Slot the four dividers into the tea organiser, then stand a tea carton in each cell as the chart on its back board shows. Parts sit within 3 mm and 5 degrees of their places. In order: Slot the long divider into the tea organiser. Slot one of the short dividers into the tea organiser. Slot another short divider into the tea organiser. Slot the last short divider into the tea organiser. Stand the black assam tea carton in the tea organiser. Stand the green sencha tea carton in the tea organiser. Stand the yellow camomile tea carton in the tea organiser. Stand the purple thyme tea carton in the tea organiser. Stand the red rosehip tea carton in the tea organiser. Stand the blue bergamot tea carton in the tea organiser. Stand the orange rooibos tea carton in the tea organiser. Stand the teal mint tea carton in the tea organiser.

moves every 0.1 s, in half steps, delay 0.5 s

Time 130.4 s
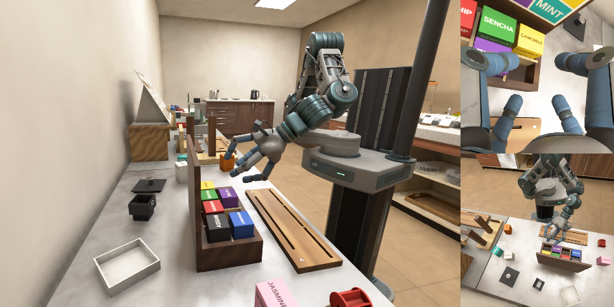C516 R506556409427566519525499597068t500456658i543500657m500543657r457500658e572468440

R487506612501534501500
R487506612501534501500
R487506612501534501500
R488506613501534501500
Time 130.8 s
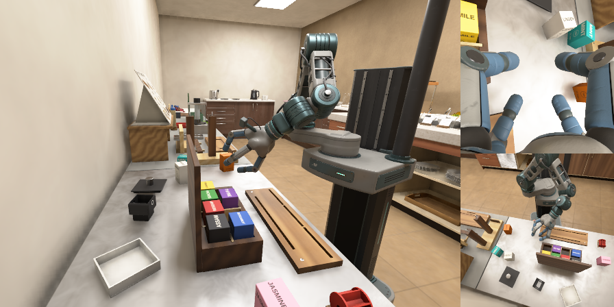C516 R504557430432564535545499589068t500456658i543500657m500543657r457500658e570468447

R490506612501534501500
R492506609501532501500
R494506602501530501500
R497504581501522501500
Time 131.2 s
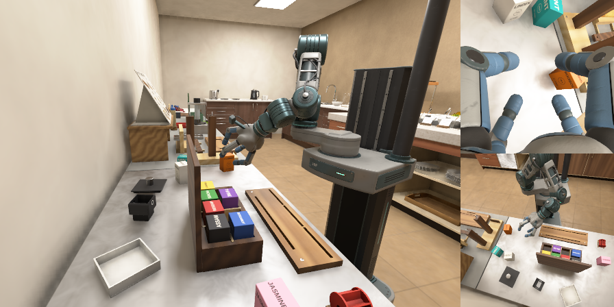C516 R501558457444563553568499573068t500456658i543500657m500543657r457500658e566467453

R500504555501512501500
R502502527
hold
hold
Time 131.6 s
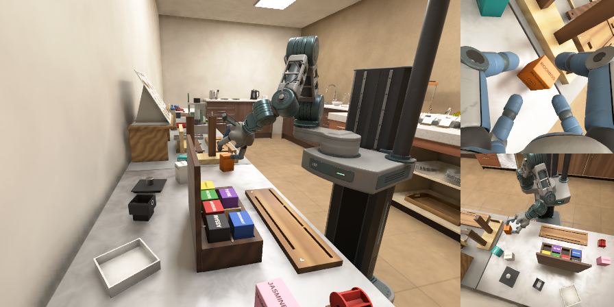C516 R499560482458563566584499555068t500456658i543500657m500543657r457500658e561468460

hold
hold
hold
R497520494
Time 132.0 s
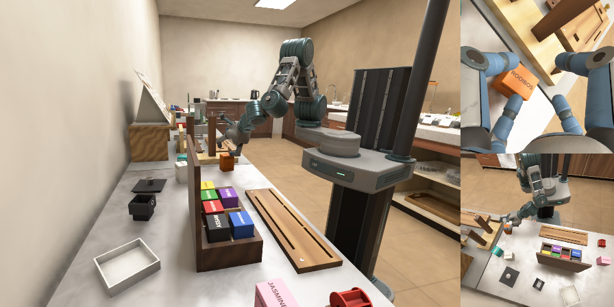C516 R499560495465562570589500545068t500456658i543500657m500543657r457500658e558468464

R498540490499502501500e487532482
R498550490e495548485
R500548494e501550490
R501542499e496538490
R499534499500498500500e496528493
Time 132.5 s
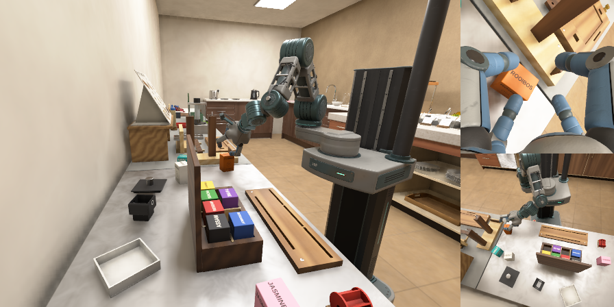C516 R499561494464562570589500545068t500456658i543500657m500543657r457500658e558468464

R499518499e501514499
R501504501
hold
Rt500505500i495500500m500495500r506500499
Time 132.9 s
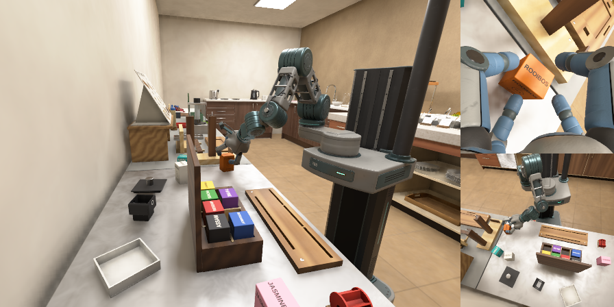C516 R499571493465562571590500544068t500456658i543500657m500543657r457500658e557476461

R500500500
Rt500505500r506500500
Rt500505500i495500500m500495500r505500500
Rt500504500i495500500m500495500
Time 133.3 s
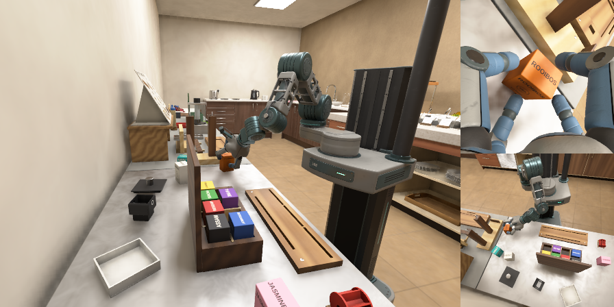C516 R499574493464561570589500545068t500456658i543500657m500543657r457500658e556480460

Rt500503499i495500499m500495499r504500499
Rt500506498i491500497m500491497r509500497
Rt500508497i489500496m500488496r512500496
hold
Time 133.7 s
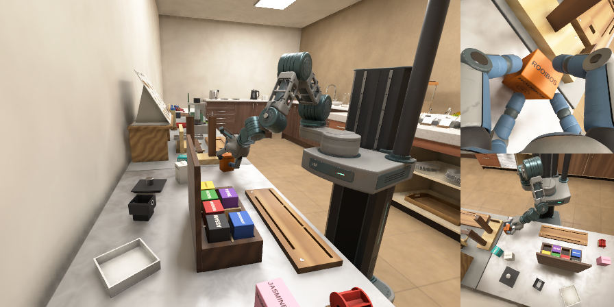C516 R499574493464562570589500545058t500462658i539500657m500539657r462500657e556480460

Rt500508498i494500498m500488496r506500498
hold
hold
R500472500
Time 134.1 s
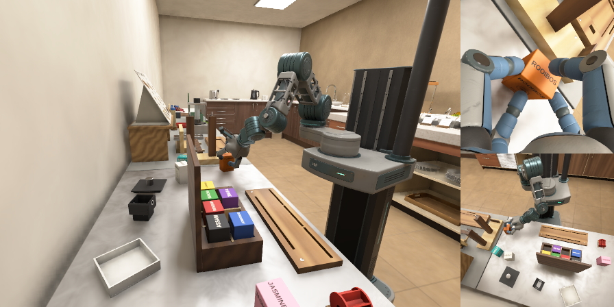C516 R499574493464562570589500545052t500465657i531500656m500535657r469500656e556480460

R503442497
R511418486500494500500
R518408470500486500500
R529418447500476500500
R537436427501468501500
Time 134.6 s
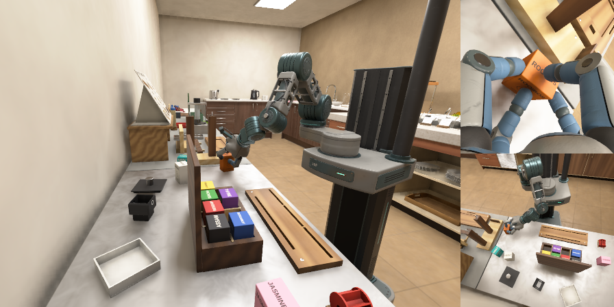C516 R499574493464562570589500545051t500466657i524500653m500535657r477500653e556480460

R539452413503462500500
R536460404503462500500
R532464400500462500500
R526466398500462500500
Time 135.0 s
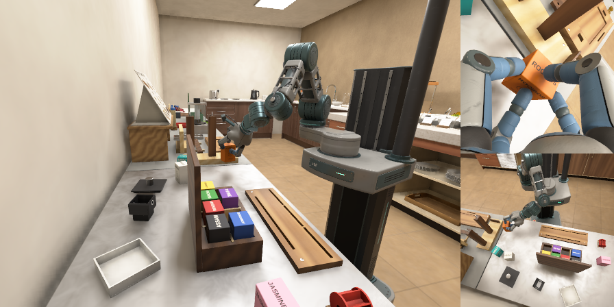C516 R501559489461562568587501549051t500466657i524500653m500535657r477500653e564470465

R520466398501460499500
R513468396501460499500
R506468395500462500500
R505470394500462500500e483484489
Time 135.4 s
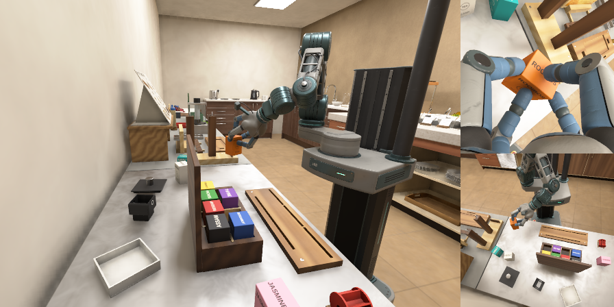C516 R508547472444561556571501570051t500466657i524500653m500535657r477500653e576462466

R502472394500460500500e474482486
R498476393500460500500e480488483
R496480394500462500500e484494479
R495486393499460501500e484496476
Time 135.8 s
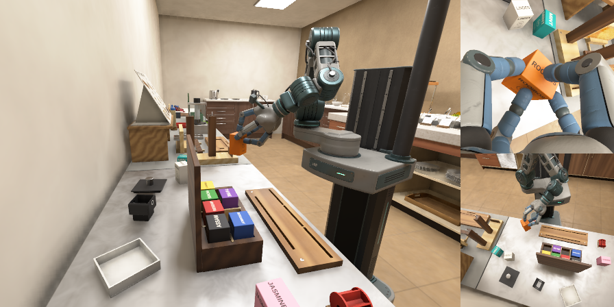C516 R512540449431561538548500588051t500466657i524500653m500535657r477500653e580458466

R492496390499460501500
R492504393500460500500
R491514394500462500500
R489528398497466500500
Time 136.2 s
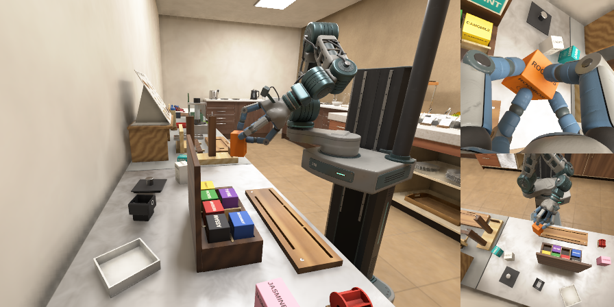C516 R512534426423562517521500598051t500466657i524500653m500535657r477500653e576455463

R490546407497478500500
R491560420
R493576438500498500500
R495584459
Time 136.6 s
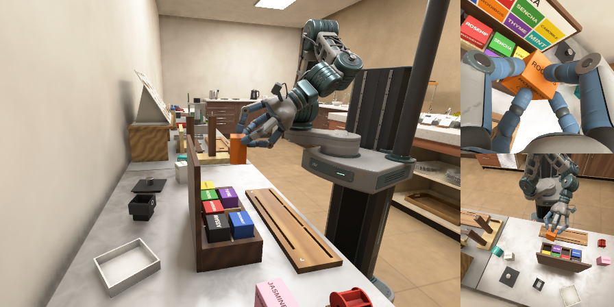C516 R511533403421561495493499600051t500466657i524500653m500535657r477500653e573455457

R497572480
R500552494
R500528500
R500514503
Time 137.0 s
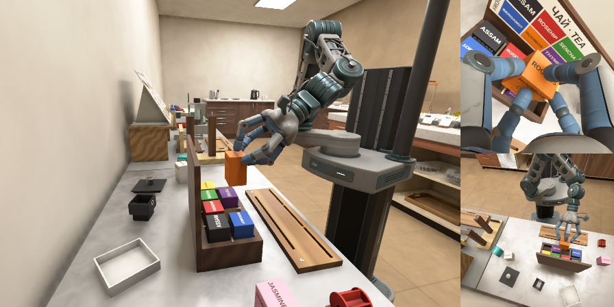C516 R509541382423561482477500597051t500466657i524500653m500535657r477500653e571459444

hold
hold
hold
R500502500499498501500
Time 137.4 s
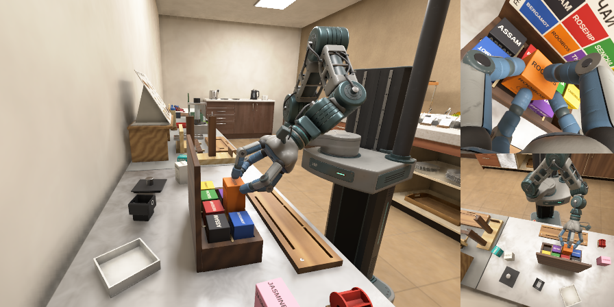C516 R508555376423561482477500597051t500466657i524500653m500535657r477500653e571467431

R501508499
R503514500
R500516500
R500512500
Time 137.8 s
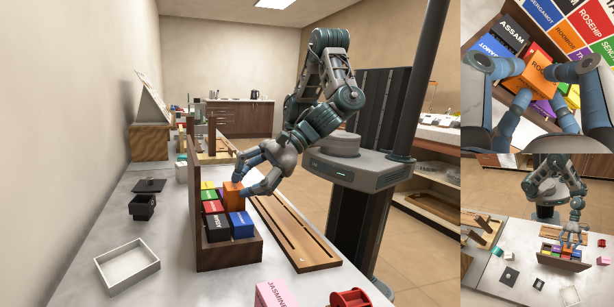C516 R508558377423561481477500597051t500466657i524500653m500535657r477500653e571467431

hold
hold
hold
R500516500500500503500
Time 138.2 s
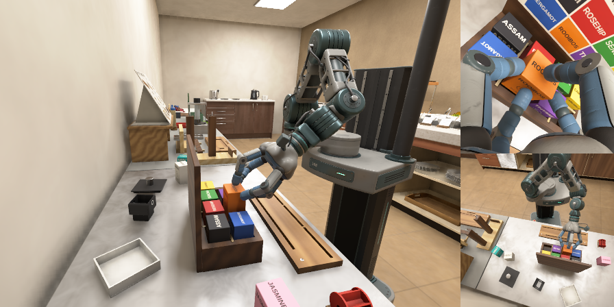C516 R508560376423561480476500597051t500466657i524500653m500535657r477500653e571468430

R500532500
R500530500
R500518500t500505498m500490497
Rt500502499m500497499
Rt500499500i501500500m500501500r499500500
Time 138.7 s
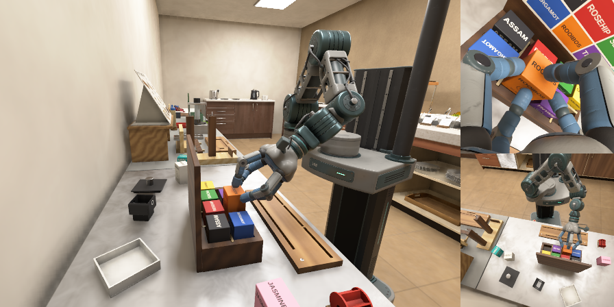C516 R508561376423561480476500597051t500466657i524500653m500535657r477500653e571469429

Rt500497500i503500500m500503500r497500500
Rt500497500i504500500m500503500r496500500
hold
Ri506500501m500501500r493500501
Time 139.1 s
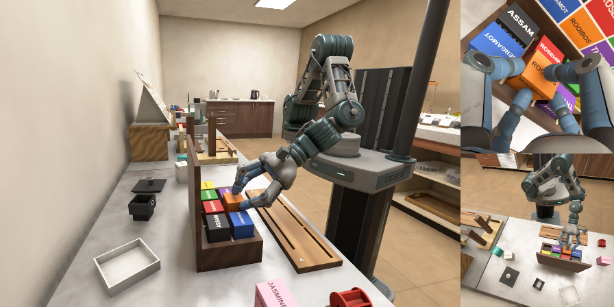C516 R508566376422560481476500597051t500466657i524500653m500535657r477500653e572473425

Ri507500502m500499500r492500502
Ri508500503m500499500r491500503
Ri507500503r493500503
Ri505500502m500500501r495500502
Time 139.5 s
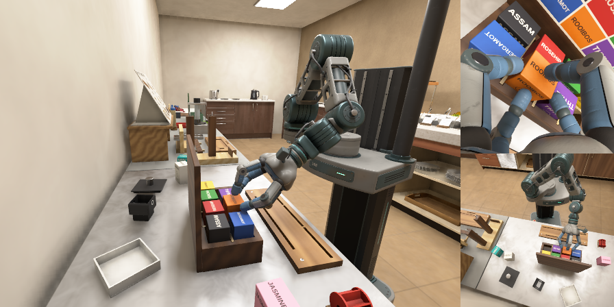C516 R508566376422560480476500597056t500463657i525500653m500538657r476500653e572473425

Ri504500501
Ri502500501r498500501
R500496500
R500474503
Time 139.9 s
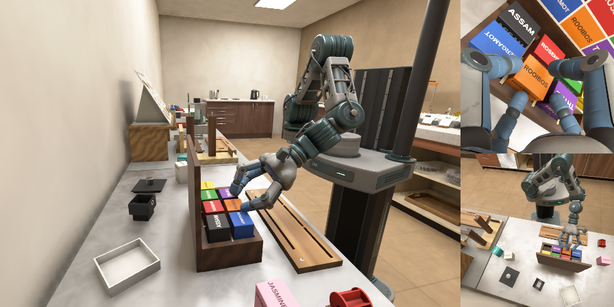C516 R508566376422560480476500597058t500462657i533500655m500538657r467500655e572473425

R499452507500500497500
R492448531501502490500
R483458558502506483500t500496501i504500500m500504500r497500500
R472472584502506480500
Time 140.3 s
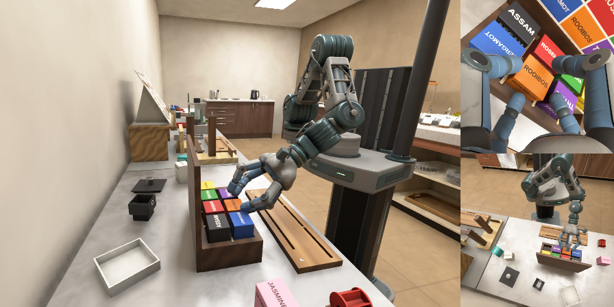C516 R508566376422560480476500597058t500462657i538500657m500538658r462500657e572473425

R465484597502506477500i503500500r497500500
R463492603502508474500t500499500
R460498603502508474500
R457502603502508474500
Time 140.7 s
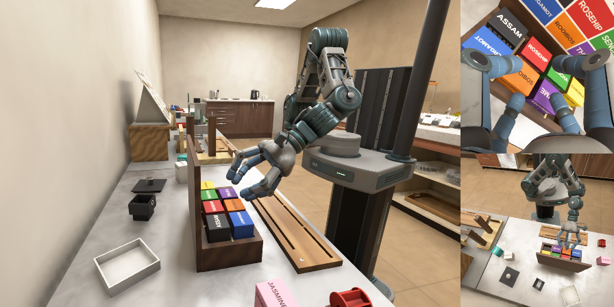C516 R507558381425564482477501597058t500462657i538500657m500538658r461500658e571467432

R454504603504508476500
R451504600504506476500
R450506599501506476500
R448508597501508476500
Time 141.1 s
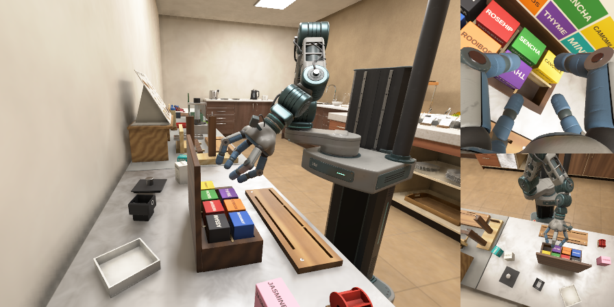C516 R501555401436575486482503598065t500458658i542500658m500542658r458500658e566458452

R445508597502508474500
R444510596504508476500
R443510595502508477500e455524529
R441512593502508477500
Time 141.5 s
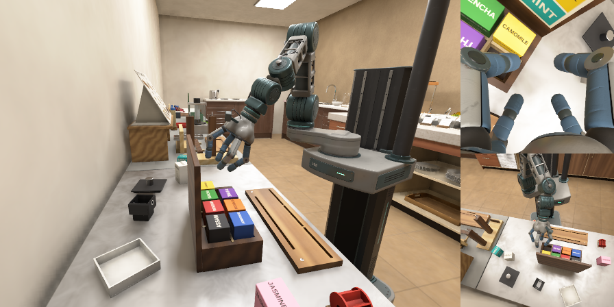C516 R491556423449586491487503599065t500458658i542500658m500542658r458500658e563455467

R440512595501506476500
R435512590502506474500
R435512590504508476500
R434514589502508477500
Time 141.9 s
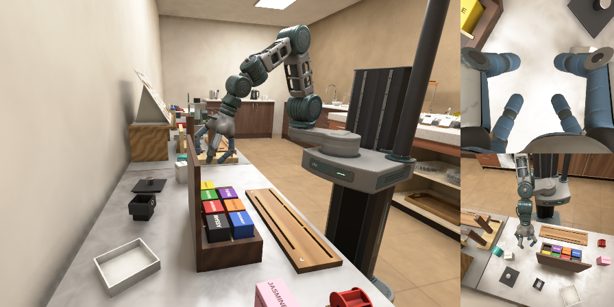C516 R480558443465594495494503600065t500458658i542500658m500542658r458500658e556456475

R433516588502508477500
R432518582504506482500
R437520575503504486500
R450518558
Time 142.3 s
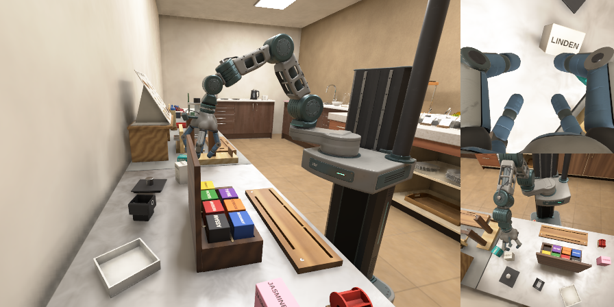C516 R468561463483598497499502600065t500458658i542500658m500542658r458500658e543462480

R467518537
R485510516
hold
hold
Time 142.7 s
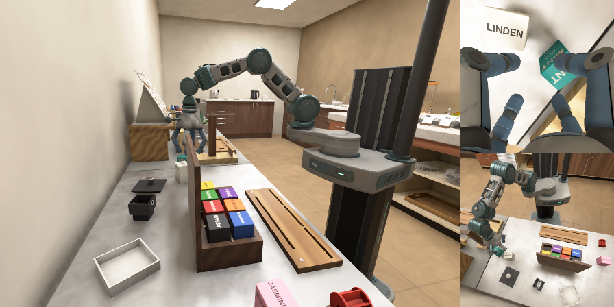C516 R454564481498600499504501600065t500458658i542500658m500542658r458500658e526474484

hold
R501506496
R503516491
R501526493e497512500
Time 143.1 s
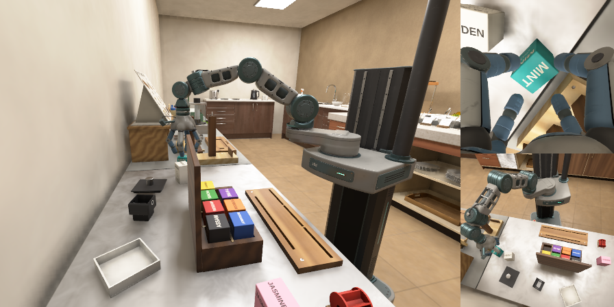C516 R449567488500600499504500600065t500458658i542500658m500542658r458500658e518482487

R500532497e496518504
R501524501
hold
hold
